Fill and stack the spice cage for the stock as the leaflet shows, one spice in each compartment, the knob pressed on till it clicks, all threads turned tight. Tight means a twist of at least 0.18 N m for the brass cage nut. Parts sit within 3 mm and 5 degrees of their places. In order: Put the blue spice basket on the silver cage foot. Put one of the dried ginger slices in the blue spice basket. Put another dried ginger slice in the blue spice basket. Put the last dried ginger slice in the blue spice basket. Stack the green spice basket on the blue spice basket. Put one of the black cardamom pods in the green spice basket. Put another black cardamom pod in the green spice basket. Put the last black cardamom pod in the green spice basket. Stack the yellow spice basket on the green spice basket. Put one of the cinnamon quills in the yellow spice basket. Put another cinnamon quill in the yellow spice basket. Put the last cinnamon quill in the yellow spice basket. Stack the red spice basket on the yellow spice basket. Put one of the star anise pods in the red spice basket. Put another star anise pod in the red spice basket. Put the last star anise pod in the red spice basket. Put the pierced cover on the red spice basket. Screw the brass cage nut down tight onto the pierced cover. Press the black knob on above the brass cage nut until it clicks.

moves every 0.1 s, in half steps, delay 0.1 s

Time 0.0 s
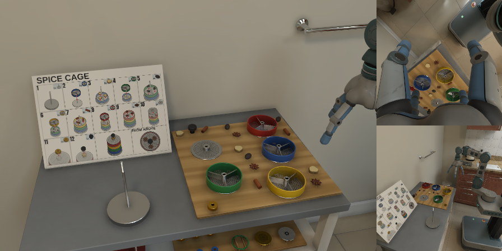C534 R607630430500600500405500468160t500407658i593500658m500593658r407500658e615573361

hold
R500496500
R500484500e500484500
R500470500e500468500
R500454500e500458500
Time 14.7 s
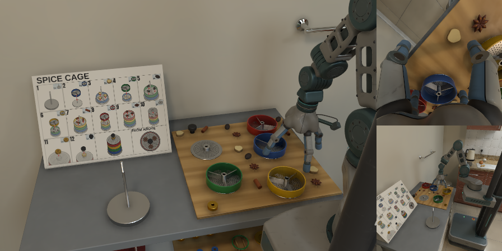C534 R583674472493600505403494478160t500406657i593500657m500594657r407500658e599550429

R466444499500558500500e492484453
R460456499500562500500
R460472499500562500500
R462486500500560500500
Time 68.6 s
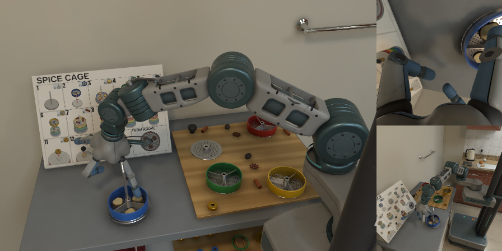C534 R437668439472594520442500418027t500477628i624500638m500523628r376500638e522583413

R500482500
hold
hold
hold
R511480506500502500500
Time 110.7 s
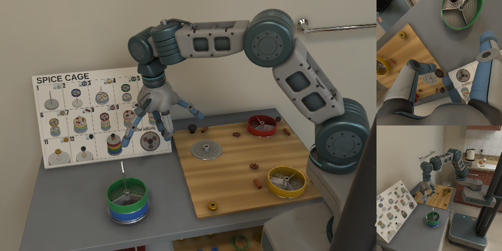C534 R477641442509599506454498589026t500478657i615500645m500523657r386500646e537563415

R443534424500476500500e458528469
R448548430500476500500
R453558438499478502500
R468566458499482502500
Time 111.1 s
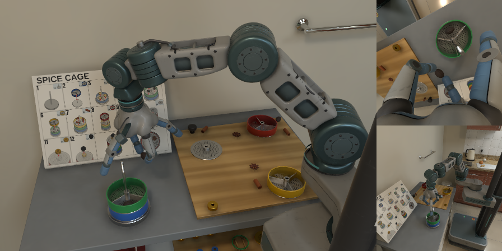C534 R465650426508599508439499579026t500478657i615500645m500523657r386500646e528569409

R480568477499486502500
R492558491499492502500
R499542497
R502522501
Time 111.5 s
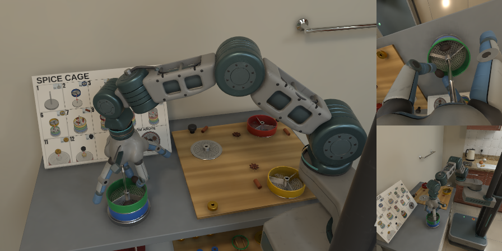C534 R461663421507599508433498574026t500478657i615500645m500523657r386500646e524574408

hold
hold
hold
Rt500501500m500498499
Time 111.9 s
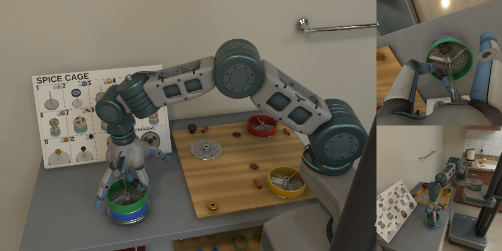C534 R462665422506599508433498574026t500478657i615500645m500523657r386500646e524574408

Rt500500501m500501500
Rt500498500m500502500
Rt500496499m500504500
Rt500497499m500503500
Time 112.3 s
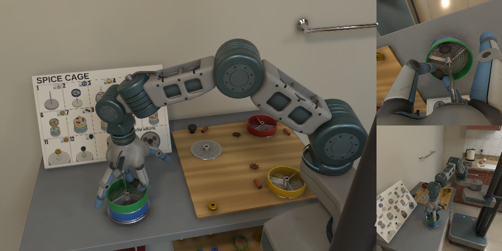C534 R462665422506599508433498574031t500476657i615500645m500526657r386500646e524574408

Rt500497500i503500498m500501500r496500498
Ri506500495r494500496
Ri507500494r493500494
Ri506500495r494500495
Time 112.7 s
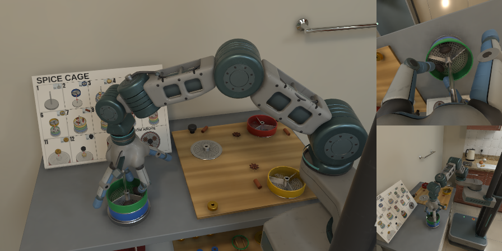C534 R462664422506599508433498574035t500473657i620500642m500527657r381500642e524574408

hold
Ri502500498
R500486500i501500499r499500499
R500462500500498500500
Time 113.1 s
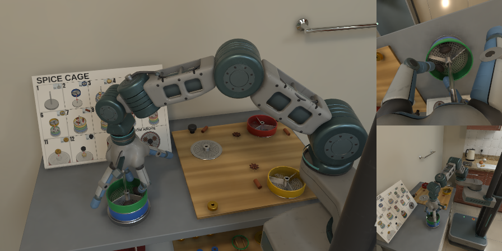C534 R462664422506599508433498574035t500473657i623500639m500527657r376500639e524574408

R509442503
R527436509498498499500
R548440520495496503500t500502500i499500501m500497499
R571450532492494506500t500502499i497500503m500496498r502500502
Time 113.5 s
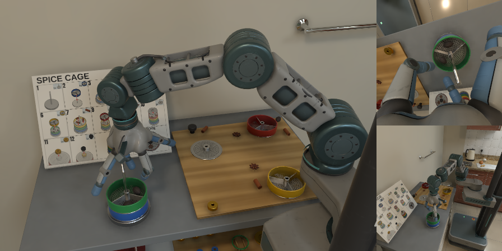C534 R467651423505600507431498572034t500473657i624500638m500526657r376500638e532567409

R589462542489494507500i500500501m500497499r501500500
R596472547489494507500t500501499i497500503m500497499r502500502
R595482549492496504500t500501500i495500504r503500502
R594490553496496501500i496500503m500499500r503500503
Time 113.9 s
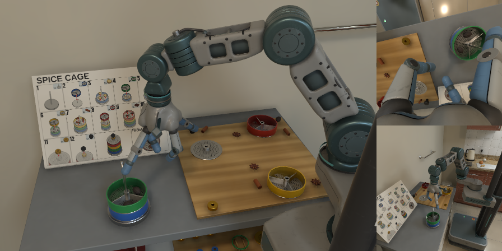C534 R486644433500600501428499569028t500476656i620500641m500523656r378500640e553558416

R593496556498496499500i497500503r504500503
R593500556499494497500t500499501i506500495m500503502r496500497
R590502558i506500495e565496513
R589504561498496499500e563496515
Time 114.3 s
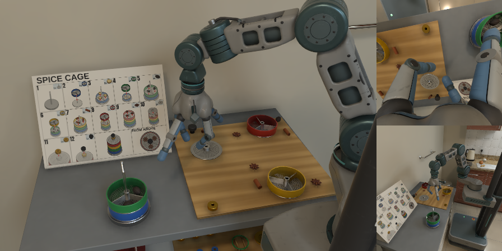C534 R504644443500600500426499567029t500475657i621500641m500524657r379500641e565555418

R589506563500496500500e557494513
R586508565501496498500m500501500
R583510566501496498500
R583512568500496500500
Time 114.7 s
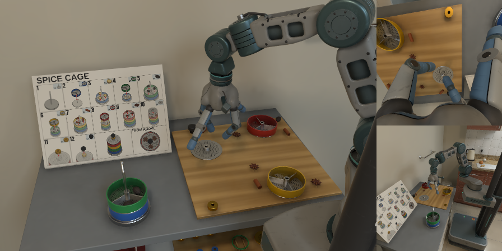C534 R522646457500600500423500564031t500475657i624500638m500525658r376500638e578554421

R582512570500496500500
R582514572500496500500
R577516572501496498500
R577516574501496498500
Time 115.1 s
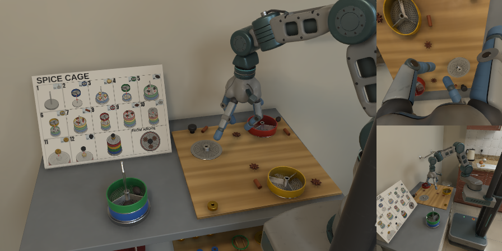C534 R540649472499600500421500562032t500475657i624500638m500526658r376500638e586554425

R574518575500496500500
R573518577502496501500
R571520578502496501500
R568522580501496498500
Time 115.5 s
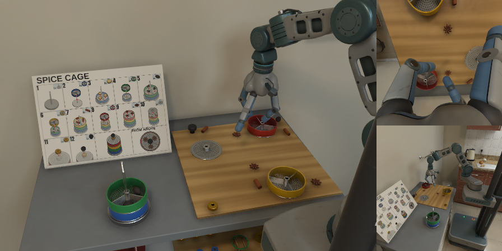C534 R556652489500600500419500559032t500475657i624500638m500526658r376500638e591557432

R566524581497496501500
R563526582492496506500
R563530584486496510500
R561534588480496515500e533584596
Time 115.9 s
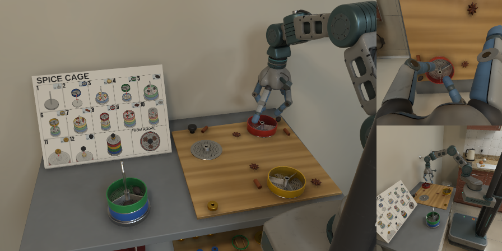C534 R572658508496600493417501556032t500475657i624500638m500526658r376500638e597568450

R552532577483496513500e532592589
R539528555491496508500
R525522540497496503500
R518520535497498503500
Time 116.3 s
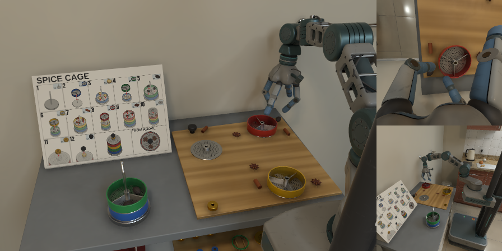C534 R580664521490598483415500553032t500475657i624500638m500526658r376500638e600584465

R520526536497498503500
R518536529500498500500e477550526
R513532519e480528510
R509516509e489508503
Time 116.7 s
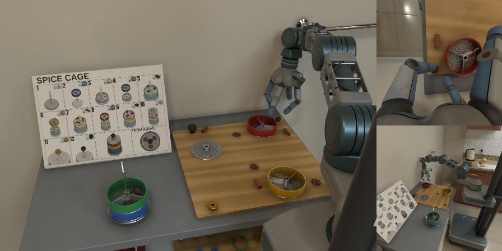C534 R583671526489598482414500551032t500475657i624500638m500526658r376500638e597593470

R504502506503500499500
R499500504
hold
hold
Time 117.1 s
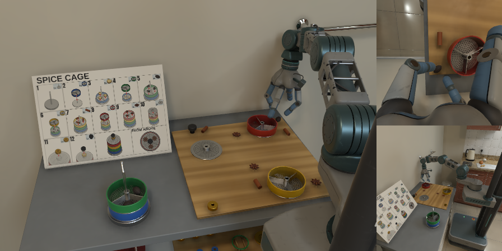C534 R584672527490598483414500551032t500475657i624500638m500526658r376500638e595593470

R499506504503510499500t500501499m500497499
R499516504505520497500t500503499i498500502m500495498r502500502
R499528502506520496500t500501500i499500500m500498499r500500499
R501532503504514495500t500501500i498500502m500498499r502500502
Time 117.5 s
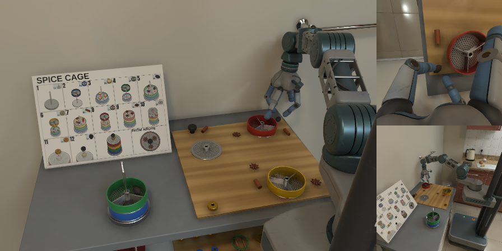C534 R584675528489598486420500560027t500477657i623500639m500522656r377500639e594589469

R499532502503508497500t500501500i497500502r503500502
R497526501i497500503m500498500r504500503
R500514500i496500503r504500503
R500504500t500499500i504500497m500503501r496500497
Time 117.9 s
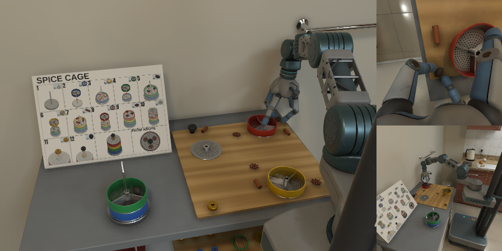C534 R584680528490599488422500563024t500478657i620500642m500521656r381500642e593590469

Rt500501500i502500498m500499500r498500498
Ri499500501r502500501
Ri496500504r505500504
R501500498i495500504
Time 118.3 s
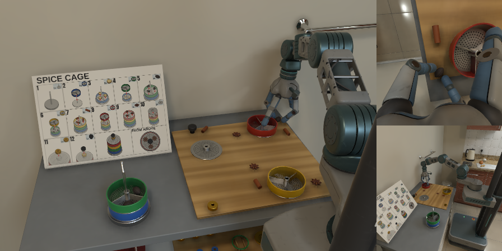C534 R584680528490599488422500563023t500478657i621500641m500521656r380500641e593590469

R501498498t500501500i498500502
R501498498i499500501r504500503
Ri498500501m500499500
Ri500500499
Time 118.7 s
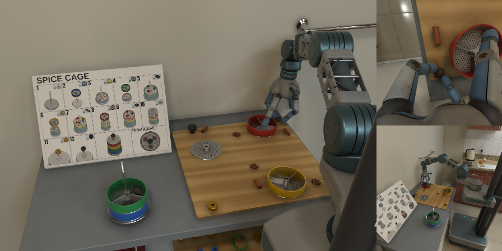C534 R584680527490599488422500563022t500479656i617500644m500520656r384500645e593589469

Rt500503501i507500494m500498501r491500493
hold
Rt500504501i506500495m500497501
Rt500505500m500496500
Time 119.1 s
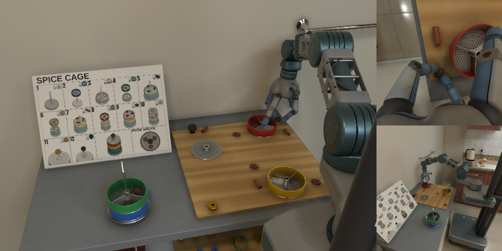C534 R584680527490599488422500563017t500482657i623500639m500518657r378500640e593589469

Rt500505500m500496500
Rt500501499m500499499
Rt500502498i498500502m500496498r501500501
R500500500i496500503r503500503
